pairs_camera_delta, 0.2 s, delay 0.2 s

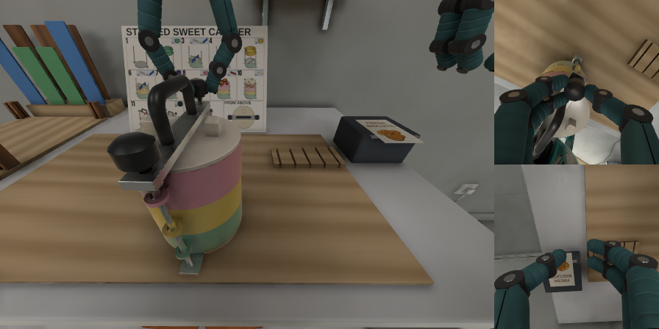R 249 -117 173, 0 80 60, -100 -2 2, 24, tips 0 -21 145, 12 20 146, -12 20 147. L -62 -106 209, -4 79 61, 90 -23 36, 15, tips 0 16 146, 12 -17 147, -12 -16 146. Base. Head 0 37. Camera 234, 0 -80 -60

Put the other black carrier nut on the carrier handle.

R: position x=+0 y=+0 z=+0 grip=-1 thumb thumb_x=+0 thumb_y=-1 thumb_z=+0 index index_x=+0 index_y=-1 index_z=+0 middle middle_x=+0 middle_y=+1 middle_z=+0 | L: position x=+0 y=+6 z=+4 grip=-15 thumb thumb_x=+0 thumb_y=-9 thumb_z=-3 index index_x=+0 index_y=+7 index_z=-2 middle middle_x=+0 middle_y=+6 middle_z=-2 | base forward=+0 left=+0 turn_left=+0.0
